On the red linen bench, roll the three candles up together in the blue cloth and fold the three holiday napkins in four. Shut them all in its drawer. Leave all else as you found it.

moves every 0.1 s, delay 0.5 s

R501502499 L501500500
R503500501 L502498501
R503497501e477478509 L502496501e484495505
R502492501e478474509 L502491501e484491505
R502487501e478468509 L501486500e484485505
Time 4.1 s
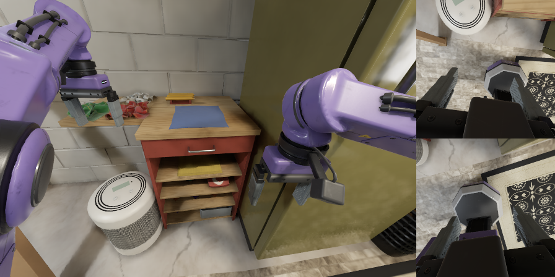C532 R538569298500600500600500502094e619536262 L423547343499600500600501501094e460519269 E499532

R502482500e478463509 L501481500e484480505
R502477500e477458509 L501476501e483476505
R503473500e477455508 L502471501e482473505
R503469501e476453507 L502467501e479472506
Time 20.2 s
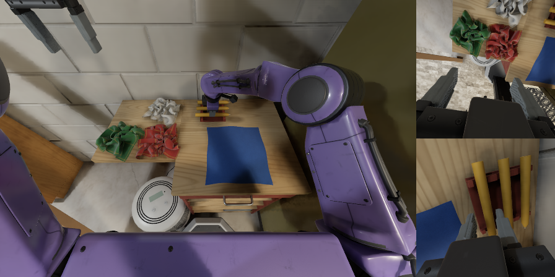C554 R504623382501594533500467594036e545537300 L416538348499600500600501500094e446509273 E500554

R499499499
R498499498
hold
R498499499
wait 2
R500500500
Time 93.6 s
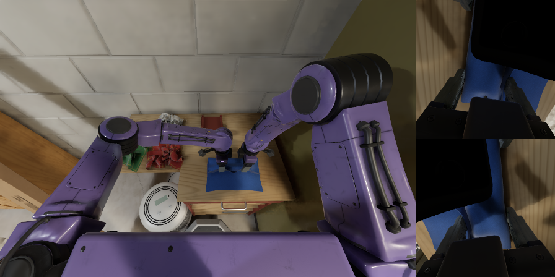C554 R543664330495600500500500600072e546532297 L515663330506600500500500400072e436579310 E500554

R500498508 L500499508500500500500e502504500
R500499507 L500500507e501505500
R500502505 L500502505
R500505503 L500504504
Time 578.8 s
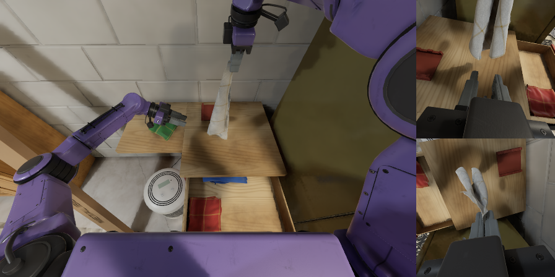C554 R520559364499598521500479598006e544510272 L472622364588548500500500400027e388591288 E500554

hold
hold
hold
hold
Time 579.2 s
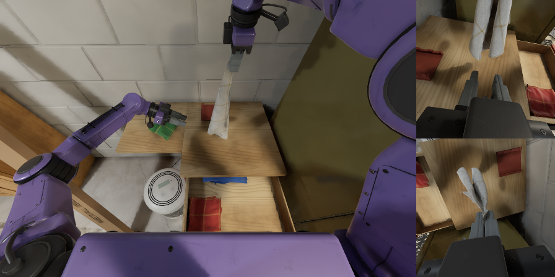C554 R520559364499598521500479598006e544510272 L472622364588548500500500400027e388591288 E500554

hold
hold
hold
hold
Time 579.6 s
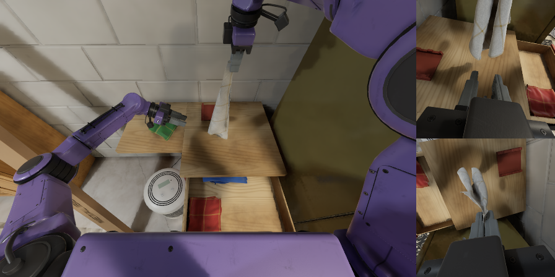C554 R520559364499598521500479598006e544510272 L472622364588548500500500400027e388591288 E500554

hold
hold
hold
hold
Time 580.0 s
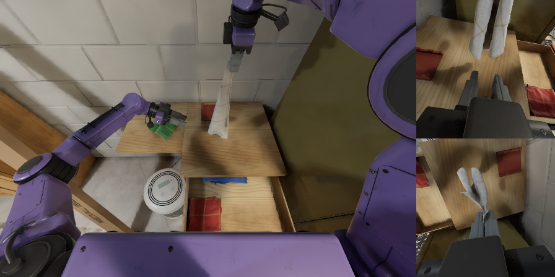C554 R520559364499598521500479598006e544510272 L472622364588548500500500400027e388591288 E500554

hold
hold
hold
hold
hold
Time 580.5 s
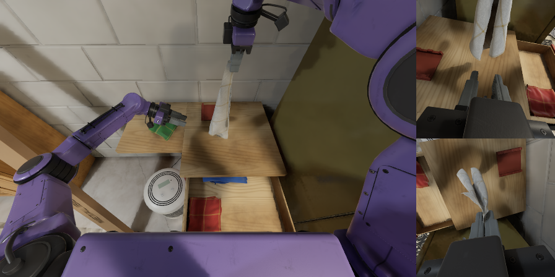C554 R520559364499598521500479598006e544510272 L472622364588548500500500400027e388591288 E500554

hold
hold
hold
hold
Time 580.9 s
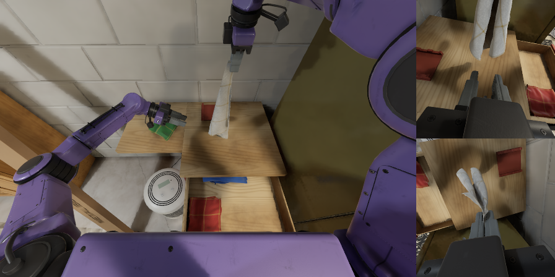C554 R520559364499598521500479598006e544510272 L472622364588548500500500400027e388591288 E500554

hold
hold
hold
hold
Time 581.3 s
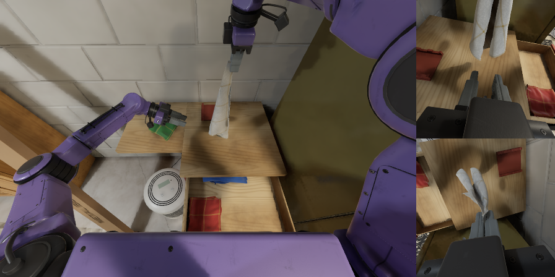C554 R520559364499598521500479598006e544510272 L472622364588548500500500400027e388591288 E500554

hold
hold
hold
hold
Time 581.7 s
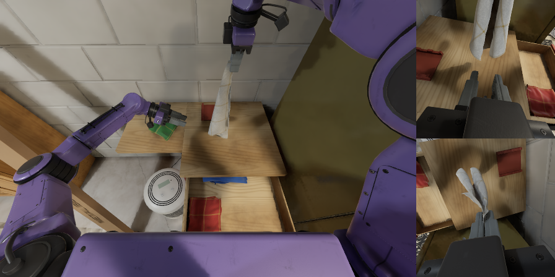C554 R520559364499598521500479598006e544510272 L472622364588548500500500400027e388591288 E500554

hold
hold
hold
hold
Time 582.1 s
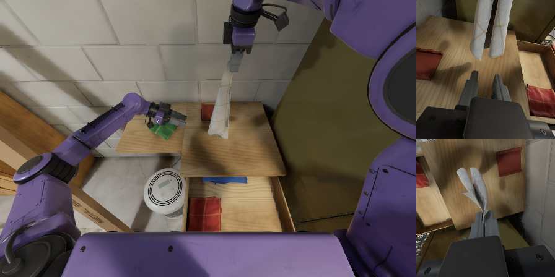C554 R520559364499598521500479598006e544510272 L472622364588548500500500400027e388591288 E500554

hold
hold
hold
hold
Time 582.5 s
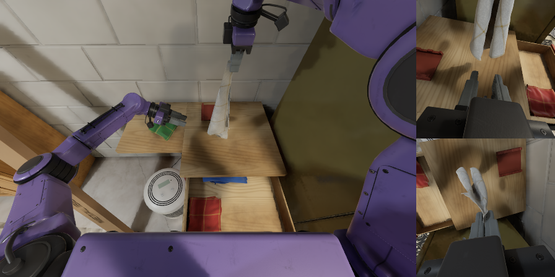C554 R520559364499598521500479598006e544510272 L472622364588548500500500400027e388591288 E500554

hold
hold
hold
hold
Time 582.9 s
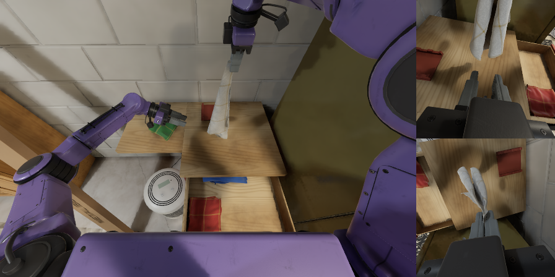C554 R520559364499598521500479598006e544510272 L472622364588548500500500400027e388591288 E500554

hold
hold
hold
hold
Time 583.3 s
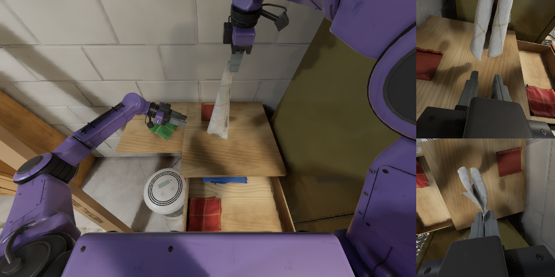C554 R520559364499598521500479598006e544510272 L472622364588548500500500400027e388591288 E500554

hold
hold
hold
hold
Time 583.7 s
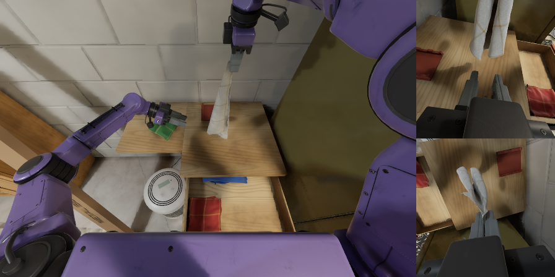C554 R520559364499598521500479598006e544510272 L472622364588548500500500400027e388591288 E500554

hold
hold
hold
hold
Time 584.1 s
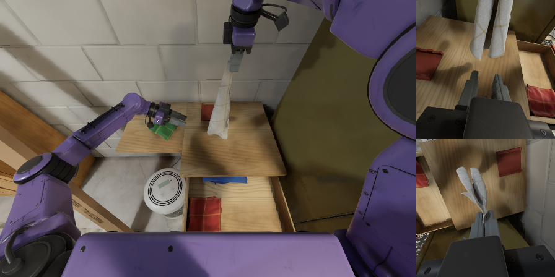C554 R520559364499598521500479598006e544510272 L472622364588548500500500400027e388591288 E500554

hold
hold
hold
hold
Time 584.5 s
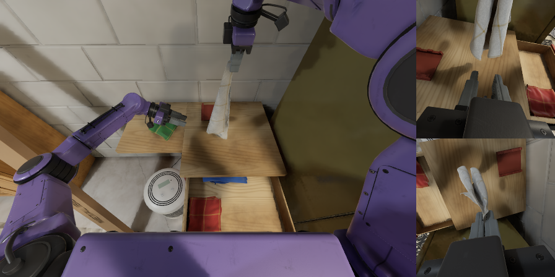C554 R520559364499598521500479598006e544510272 L472622364588548500500500400027e388591288 E500554

hold
hold
hold
hold
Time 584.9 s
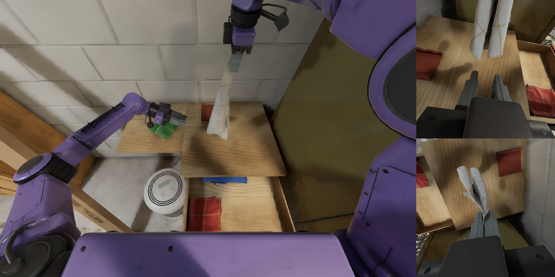C554 R520559364499598521500479598006e544510272 L472622364588548500500500400027e388591288 E500554

hold
hold
hold
hold
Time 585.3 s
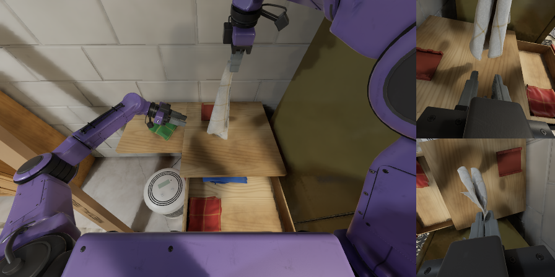C554 R520559364499598521500479598006e544510272 L472622364588548500500500400027e388591288 E500554

hold
hold
hold
hold
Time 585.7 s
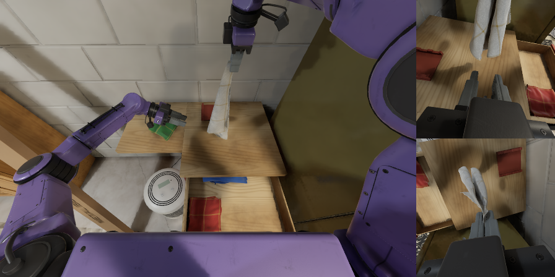C554 R520559364499598521500479598006e544510272 L472622364588548500500500400027e388591288 E500554

hold
hold
hold
hold
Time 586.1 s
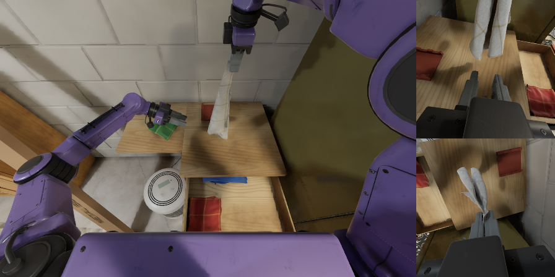C554 R520559364499598521500479598006e544510272 L472622364588548500500500400027e388591288 E500554

hold
hold
hold
hold
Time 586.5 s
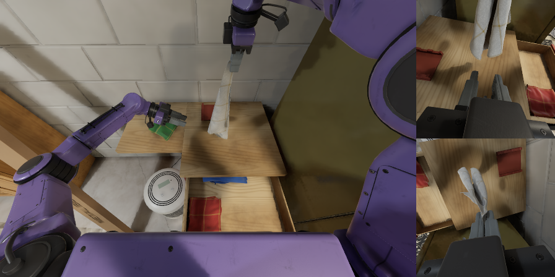C554 R520559364499598521500479598006e544510272 L472622364588548500500500400027e388591288 E500554

hold
hold
L502500497500497498500
L503499493501494496500
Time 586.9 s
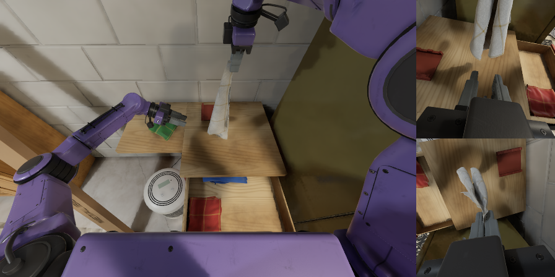C554 R520559364499598521500479598006e544510272 L472622364588548500500500400027e388591288 E500554

L505499488501491494500
L505499484502489494500
L506499481502488493500
L506499479502486492500
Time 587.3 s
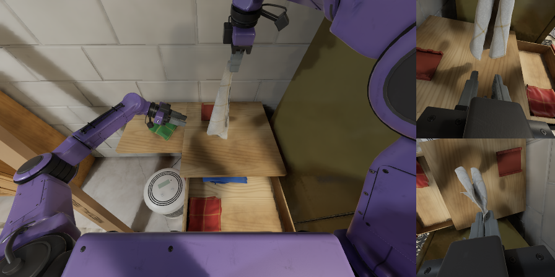C554 R520559364499598521500479598006e544510272 L472622364588548500500500400027e388591288 E500554

L507499478502485490500
L507499478502484490500
L508499478502483490500
L509499478502482490500
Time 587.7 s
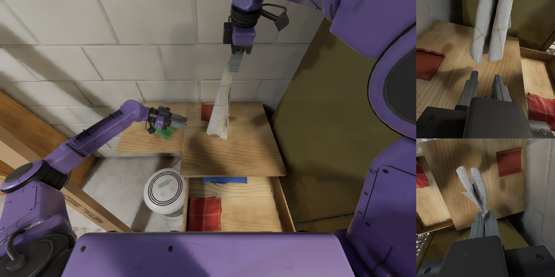C554 R520559364499598521500479598006e544510272 L474622360590542510511501401027e383592283 E500554

L510499478503482490500
L511499480504482490500
L511499482504482491500
L511499485504482492500
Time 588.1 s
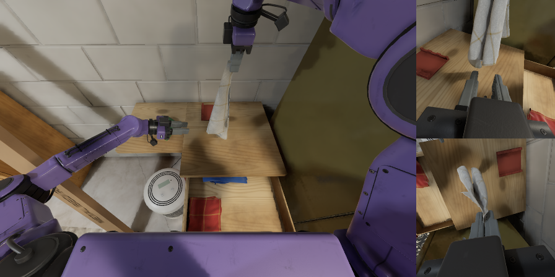C554 R520559364499598521500479598006e544510272 L476621352590531530531501405027e375593270 E500554

L512499488504482492500
L514499492504483493500
L516499495505483494500e510517507
L517499498505483495500e514520512
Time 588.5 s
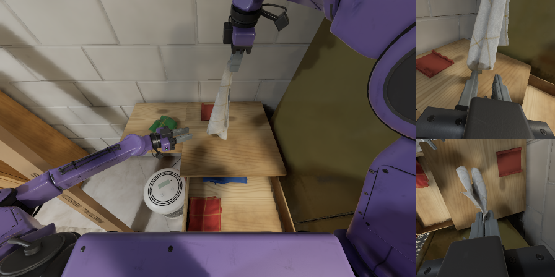C554 R520559364499598521500479598006e544510272 L479621345586521547548501412027e372593264 E500554

L520499499506482495500
L522500500507481496500
L525500501508480496500
L527500501508480496497
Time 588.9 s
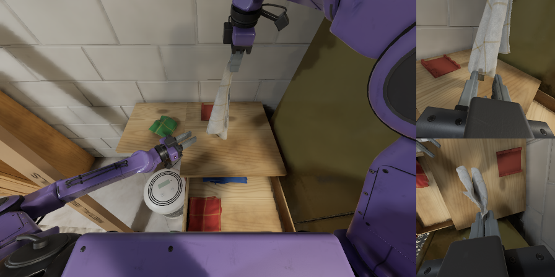C554 R520559364499598521500479598006e544510272 L483621342576511564565500424027e373598260 E500554

L529500502508479496500
L531500501509479496500e558551504
L532500502509479496500e564549500
L532500501509480496500e567543496
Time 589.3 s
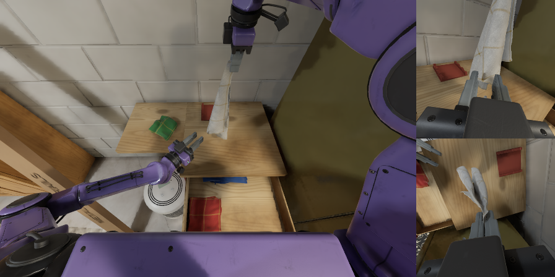C554 R520559364499598521500479598006e544510272 L490621341561502579579501439027e379606265 E500554

L531500501509480497500
L530500501509481497500
L529500501508483497500
L528500501507484498500
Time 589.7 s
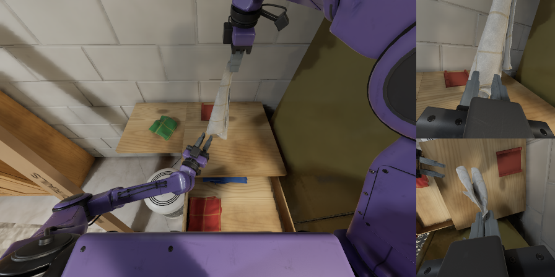C554 R520559364499598521500479598006e544510272 L500621342541491591591503459024e394622268 E500554

L525500501506486498500
L522500501506488498500
L517500500505490498500
L514500500504492499500
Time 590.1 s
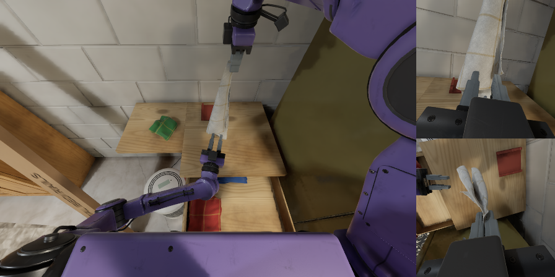C554 R520559364499598521500479598006e544510272 L510621343518480596598502482024e417635267 E500554

hold
hold
hold
L500499500
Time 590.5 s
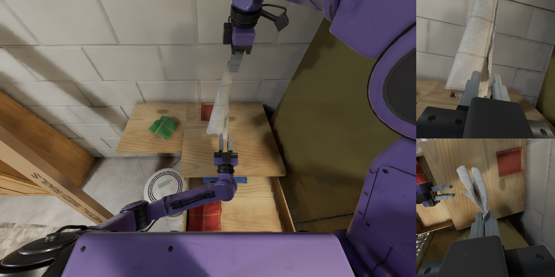C554 R520559364499598521500479598006e544510272 L519621343501471596600500499024e438639267 E500554

hold
hold
hold
hold
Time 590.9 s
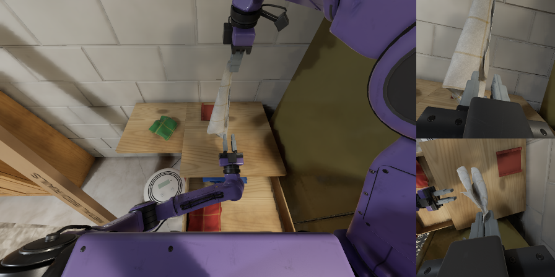C554 R520559364499598521500479598006e544510272 L521621343496469595600500504024e443639266 E500554

hold
hold
hold
hold
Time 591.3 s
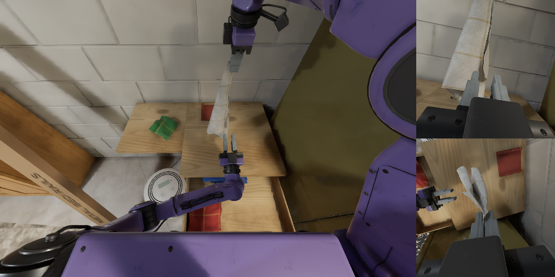C554 R520559364499598521500479598006e544510272 L521621343497470595600500503024e443639266 E500554

hold
hold
hold
hold
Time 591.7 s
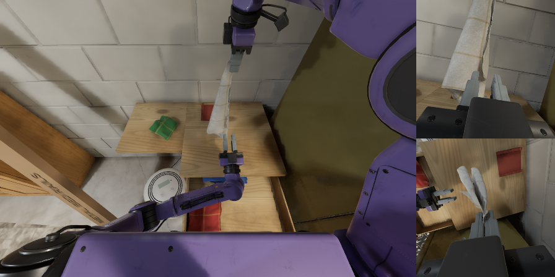C554 R520559364499598521500479598006e544510272 L521621343497470595600500503024e443639266 E500554

hold
hold
hold
hold
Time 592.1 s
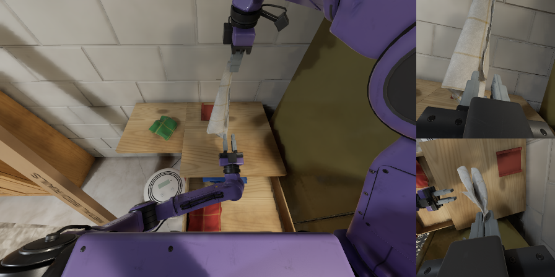C554 R520559364499598521500479598006e544510272 L521621343497470595600500503024e443639266 E500554

hold
hold
hold
hold
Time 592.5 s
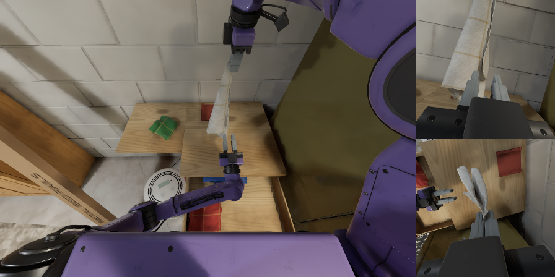C554 R520559364499598521500479598006e544510272 L521621343497470595600500503024e443639266 E500554

hold
L498499509500500500496e501500502
L496497518
L495496525
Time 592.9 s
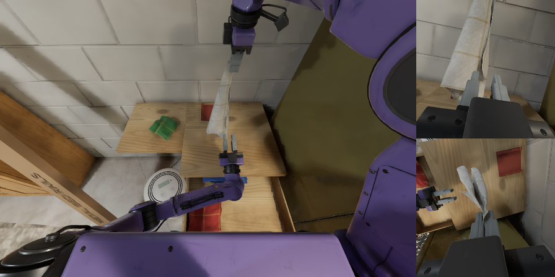C554 R520559364499598521500479598006e544510272 L521621343497470595600500503024e443639266 E500554

L495495526
L496495523
L498495519
L499495514
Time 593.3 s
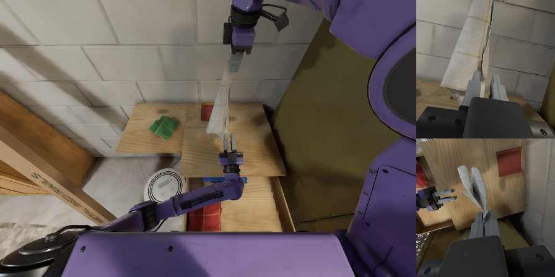C554 R520559364499598521500479598006e544510272 L521620346497470595600500504020e443638267 E500554

L500497510
hold
L500499502
hold
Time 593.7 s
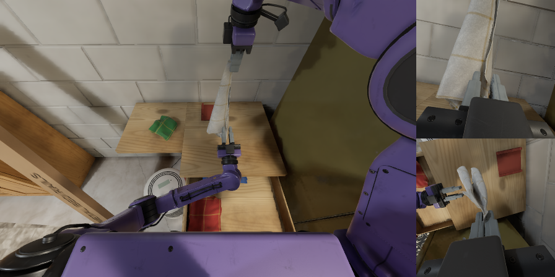C554 R520559364499598521500479598006e544510272 L519619353496469595600500504020e443637271 E500554

L500500500500500500492
hold
hold
hold
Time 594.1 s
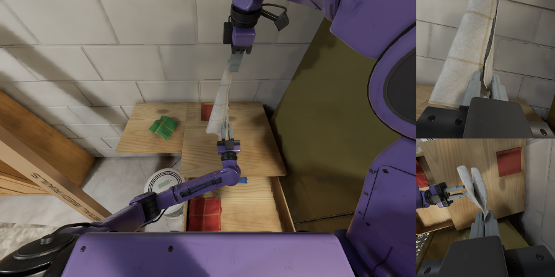C554 R520559364499598521500479598006e544510272 L519618356496469595600500504020e443635273 E500554

L500499500500500500494
L500499500500500500494
L500499499500500500495
L500500499
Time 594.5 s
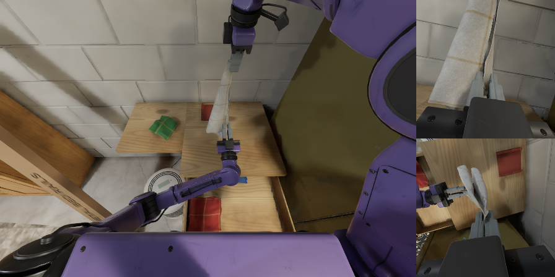C554 R520559364499598521500479598006e544510272 L519618356497469595600500504012e443635273 E500554

hold
hold
hold
hold
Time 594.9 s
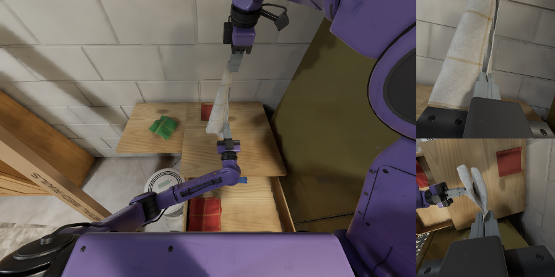C554 R520559364499598521500479598006e544510272 L519618356496469595600500504002e443635273 E500554

hold
hold
hold
hold
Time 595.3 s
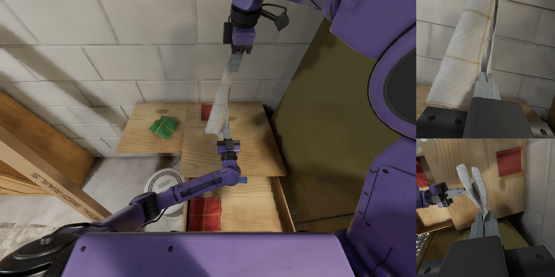C554 R520559364499598521500479598006e544510272 L519618356497469595600500504002e443635273 E500554

hold
hold
hold
hold
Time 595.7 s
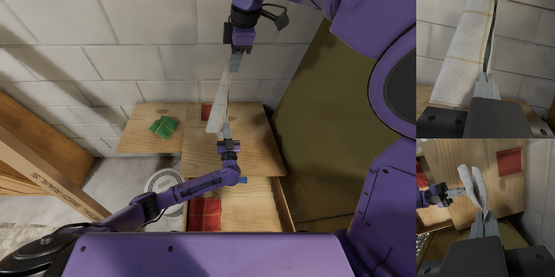C554 R520559364499598521500479598006e544510272 L519618356496469595600500504002e443635273 E500554

L500500500
hold
hold
hold
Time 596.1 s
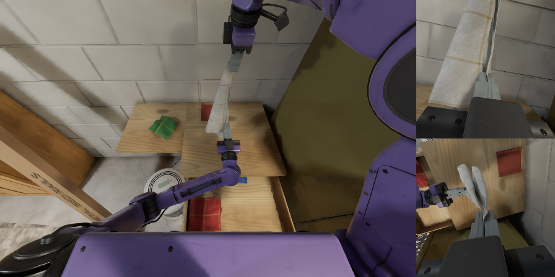C554 R520559364499598521500479598006e544510272 L519618356496469595600500504002e443635273 E500554

hold
hold
hold
hold
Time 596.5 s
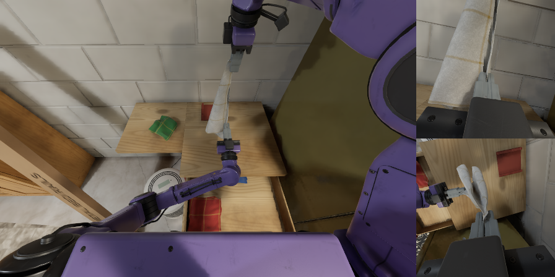C554 R520559364499598521500479598006e544510272 L519618356496469595600500504002e443635273 E500554

hold
hold
hold
hold
